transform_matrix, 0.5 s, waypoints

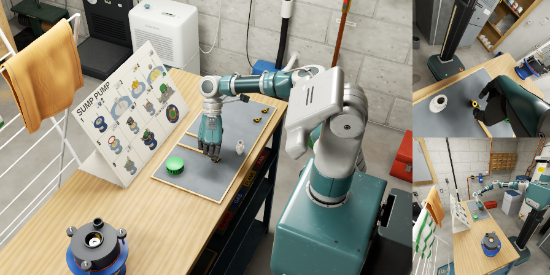R 466 -372 46, 0 1 -100, -39 92 0, 14, tips 15 27 124, 15 67 125, 6 44 74, -10 40 67, -21 39 60. Base. Camera -16 620 1194, 33 -64 -70, -89 -45 -1
matrix: -0.919 -0.395 0.004 0.466 -0.394 0.919 0.007 -0.372 -0.007 0.005 -1.000 0.046; gripper: 0.014; thumb: 0.015 0.027 0.124; index: 0.015 0.067 0.125; middle: 0.006 0.044 0.074; ring: -0.010 0.040 0.067; little: -0.021 0.039 0.060
base: 0.000 0.000 0.000

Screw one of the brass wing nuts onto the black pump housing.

matrix: -0.917 -0.398 0.004 0.465 -0.398 0.917 0.004 -0.373 -0.005 0.002 -1.000 0.026; gripper: 0.013; thumb: 0.014 0.026 0.124; middle: 0.006 0.043 0.074; ring: -0.010 0.040 0.066; little: -0.021 0.039 0.059
